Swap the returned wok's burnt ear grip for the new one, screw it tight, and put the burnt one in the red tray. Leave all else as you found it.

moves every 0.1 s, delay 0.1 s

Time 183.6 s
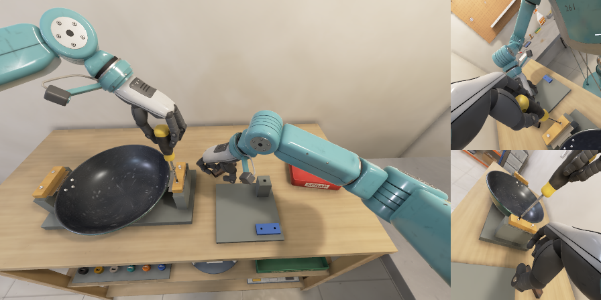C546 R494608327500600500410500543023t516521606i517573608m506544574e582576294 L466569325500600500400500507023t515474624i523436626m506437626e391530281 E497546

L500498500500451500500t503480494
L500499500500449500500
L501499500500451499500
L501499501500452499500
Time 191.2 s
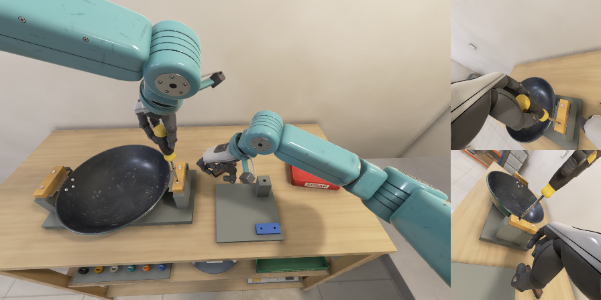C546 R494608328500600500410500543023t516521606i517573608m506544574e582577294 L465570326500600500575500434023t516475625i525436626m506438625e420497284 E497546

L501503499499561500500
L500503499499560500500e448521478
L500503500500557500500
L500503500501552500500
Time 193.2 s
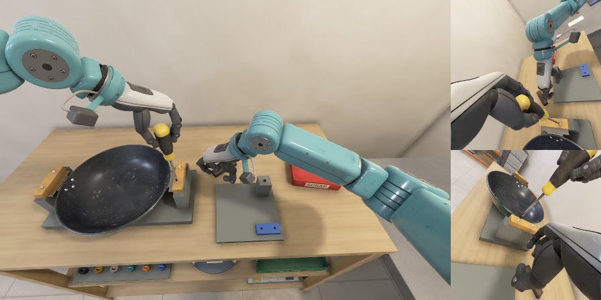C546 R494608327500600500410500543023t516521606i517573608m506544574e582576294 L465568326500600500428500430023t515474625i525436626m506437626e385522273 E497546

L500500501500448500500t502483495
L500499501500443500500
L500499501501440500500e544478525
L500499501501439500500t502481495
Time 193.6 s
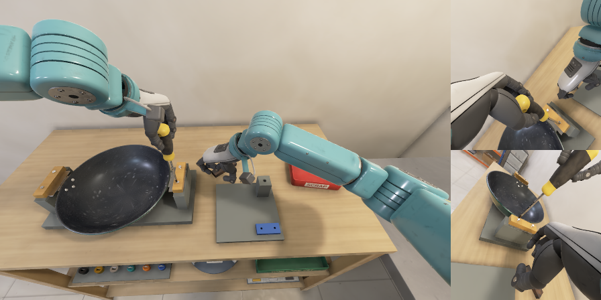C546 R494608328500600500410500543023t516521606i517573608m506544574e582576295 L465569326499600499495499400023t515475624i525436626m506437626e394512278 E497546

L499500500500439500500t503480495i497512496m500507497e553486523
L500500499499439500500m500508497e555483517
L500500499499439501500e556476508
L499499499500440501500t502481495m500507497e554478503
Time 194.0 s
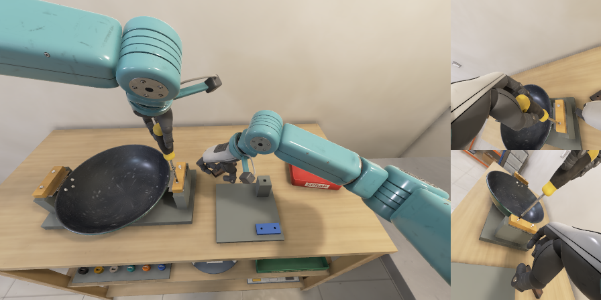C546 R494608327500600500410500543023t516521606i517573608m506544574e582576294 L465568326500600500573500432023t516474625i524436626m506437626e415505287 E497546

L499499500501440500500e543493505
L499500500500441500500e532506508
L500501499500457500500
L501500499500481500500
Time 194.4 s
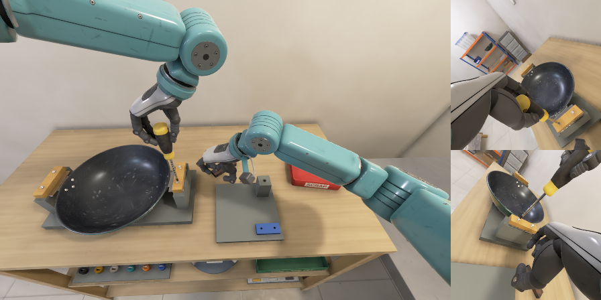C546 R494608328500600500410500543023t516521606i517573608m506544574e582576295 L464568326500600500600500502023t516475625i523436626m506437626e433501290 E497546

L500499499e503498499
hold
hold
L499500501
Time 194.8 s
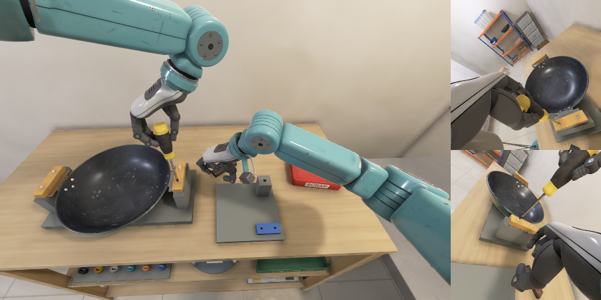C546 R494607327500600500410500543023t516521606i517573608m506544574e582576295 L464568326500600500596500529023t516475625i523436626m506437626e436501290 E497546

L499501501
L499504501
L500507501500505500500
L500506501500525500500
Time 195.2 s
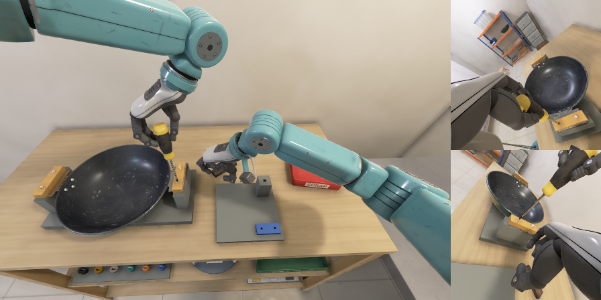C546 R494607327500600500410500543023t516521606i517573608m506544574e582576295 L464569326500600499596500529023t516475625i523436626m506437626e436501290 E497546

L501504500500546500500
L501504500500558500500e474488489
L502503500500561500500e467488486
L502503500500562500500
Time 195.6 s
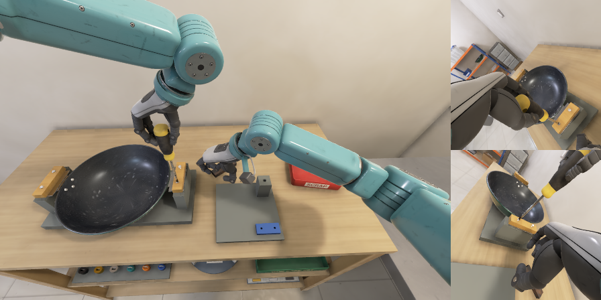C546 R494607327500600500410500543023t516521606i517573608m506544574e582576295 L464570326500600500597500475023t516475625i523436626m506438625e429498288 E497546

L502503500499562500500
L501503499499562500500e447507481
L501503499500562500500
L500503498500560500500e447520478
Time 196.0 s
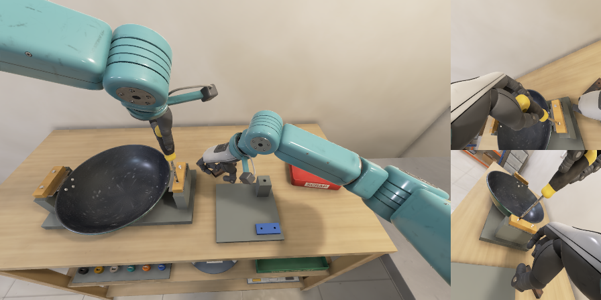C546 R494608327500600500410500543023t516521606i517573608m506544574e582576295 L465570326500600500542500409023t516475625i523436626m506438625e410498280 E497546

L500503498500557500500
L500503499500552500500
L500503500500547499500e474520488
L499503500500544499500
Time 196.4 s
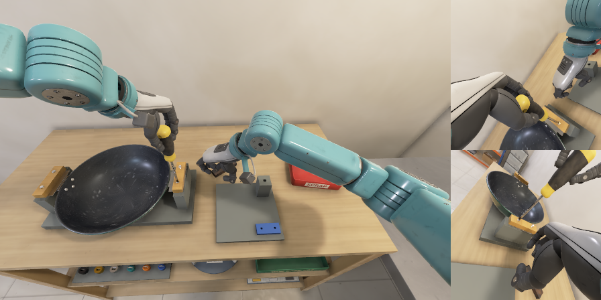C546 R494607327500600500410500543023t516521606i517573608m506544574e582576295 L466570326499600500463500407023t516475625i523436626m506438625e392506272 E497546

L499503500500542500500e487528502
L500503500500542500500e490542510
L500503500500544500500e497548517
L499503500500549500500e507545521
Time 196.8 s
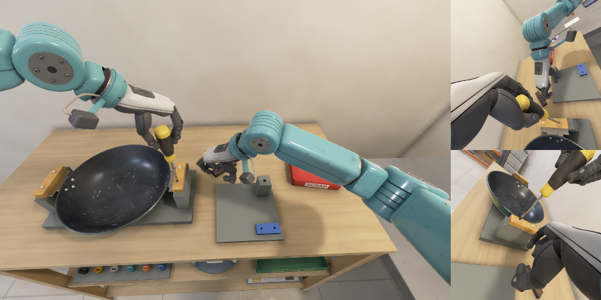C546 R494608328500600500410500543023t516521606i517573608m506544574e582576295 L466570326499600501420500440023t516475625i523436626m506438625e386518273 E497546

L499503500499552500500t501480494i499511496
L500499500499535499500
L500495500500509499500
L499495500500480500500t502478494i498512496m499508497
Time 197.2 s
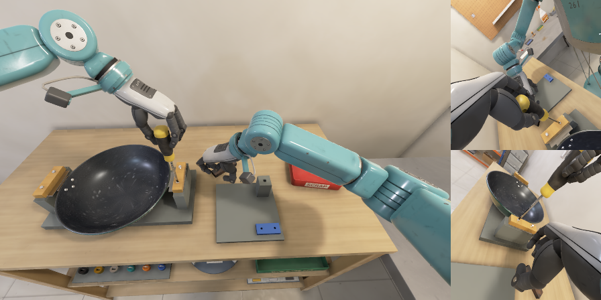C546 R494608327500600500410500543023t516521606i517573608m506544574e582576294 L466570325500600500400500506023t515474624i524436625m506437625e391530281 E497546

L499497500500458500500i498513496m499509496
L500499500500450500500
L501499500500451500500e489478483
L501499500500453499500
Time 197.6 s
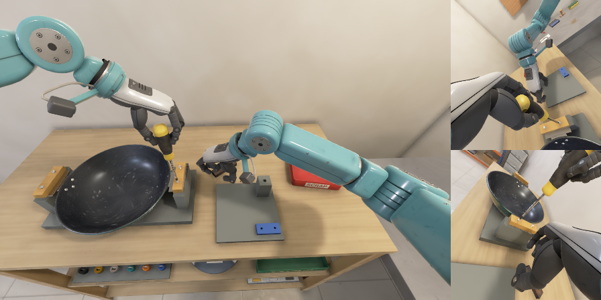C546 R494607327500600500410500543023t516521606i517573608m506544574e582576295 L465569326499600500409500459023t515474625i524436625m506437625e386526275 E497546

L500499501500453499500
L500500501500452500500e514477506
L500500501500448500500
L500499501500443500500e534475520
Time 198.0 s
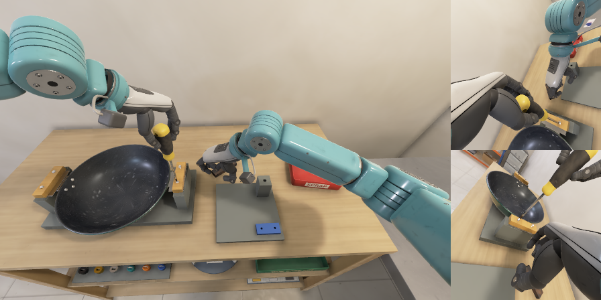C546 R494607327500600500410500543023t516521606i517573608m506544574e582576295 L465569326499600500454499411023t515474625i525436625m506437625e388517274 E497546

L500499501501440500500t502479494i498512496m500508497
L499499501501439500500e551479525
L499500501500439500500
L499500500499440500500e553488519
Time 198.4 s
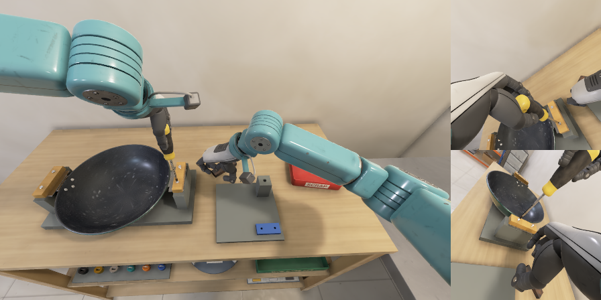C546 R494607327500600500410500543023t516521606i517573608m506544574e582576294 L465568326500600500525500403023t515474625i525436625m506437625e404508283 E497546

L500501499499440501500e556478509
L499500500500439501500e556475502
L499498500501439500500e544490504
L499499499500440500500
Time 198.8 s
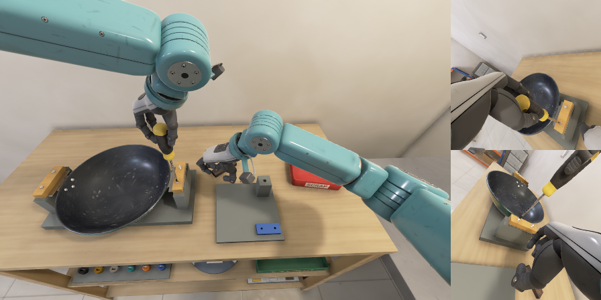C546 R494608327500600500410500543023t516521606i517573608m506544574e582576294 L465569326499600499590500457023t515474625i525436625m506437625e426500288 E497546

L499500499499456500500
L500501500500479500500
hold
Lt503480494
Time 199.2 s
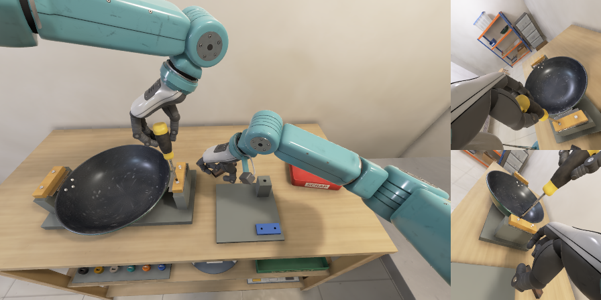C546 R494608327500600500410500543023t516521606i517573608m506544574e582576294 L464568326500600499596500529023t515474625i525436625m506437625e435503291 E497546

hold
Le502496498
L501499499
L502500498e504494497
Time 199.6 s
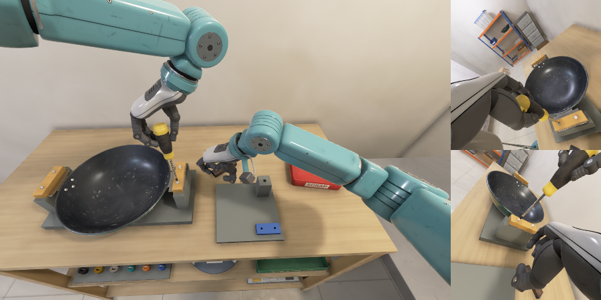C546 R494608327500600500410500543023t516521606i517573608m506544574e582576294 L464569326500600500596500529023t515474625i525436625m506437625e435503291 E497546

L501504498500501500500e506495498
L500507499500507500500e502496498
L500505500500527500500e492493495
L500504501500547500500t503479494i497512496e480492493
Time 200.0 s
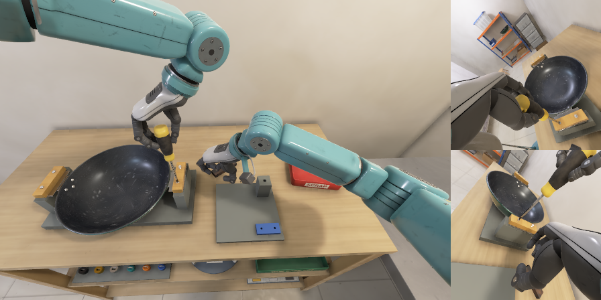C546 R494608327500600500410500543023t516521606i517573608m506544574e582576294 L465570325500600500597500526023t515474624i525436625m506437625e436500290 E497546

L500504501499558500500t504476493i497513496m500509497e470491490
L500503501499561500500t504475492m500509496
L500503500500562500500i498514495
L501503500500562500500t502476492e449501483
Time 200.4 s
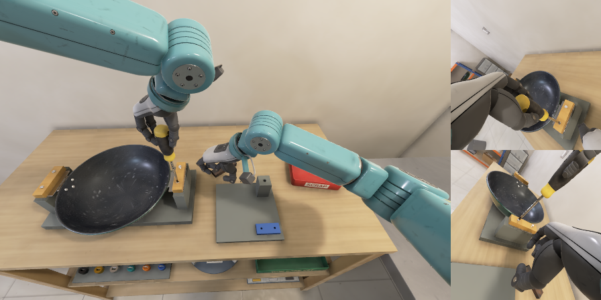C546 R494608327500600500410500543023t516521606i517573608m506544574e582576295 L464570326499600500588500453023t516474624i524436625m506438625e425496286 E497546

L501503500500562500500
L500503500499562500500
L500503500499560500500t503474491i497515495m499510496e446521478
L500503500500557500500t503473491
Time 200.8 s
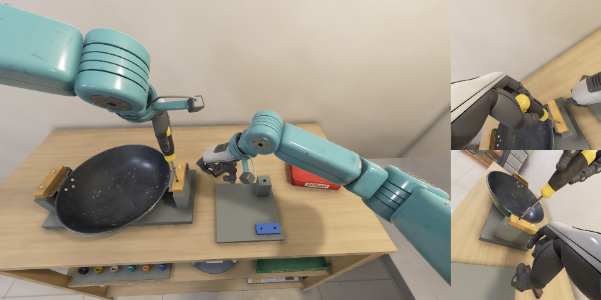C546 R494608328500600500410500543023t516521606i517573608m506544574e582576295 L465570326499600500530500404022t516474624i524436625m507438625e404500278 E497546

L500502499501551500500
L500502500500546499500
L500503501500543499500t502474492
L500503501500543499500
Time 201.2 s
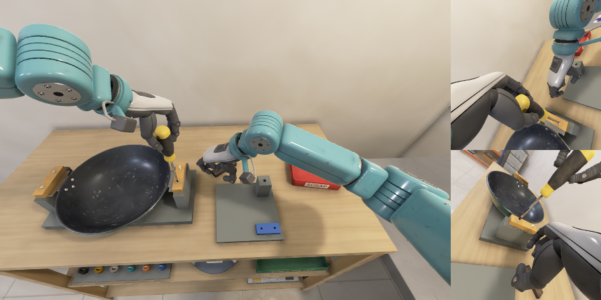C546 R494608327500600500410500543023t516521606i517573608m506544574e582576295 L465570326499600500447500415022t516474624i524436625m506438625e389509271 E497546

L500502500500543500500t502476493i498514496m500509497e492539510
Re501500500 L500502500500544500500e499549518
L499503500500549500500t502477493e509550524
L499502499500551500500t502478494i498513496m500508497
